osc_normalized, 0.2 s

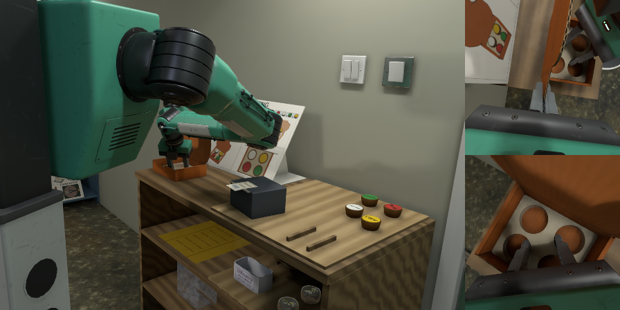R 645 77 820, 42 9 -90, 19 -98 -1, 46. L 751 135 906, -20 -35 -91, -87 49 0, 2. Base. Camera -553 -598 1216, 90 35 -24, 37 -93 3

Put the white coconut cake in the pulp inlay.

[-0.003, 0.000, -0.001, 0.000, 0.000, 0.000, -0.11, 0.000, 0.000, 0.000, 0.000, 0.000, 0.000, 0.91, 0.000, 0.000, 0.000]
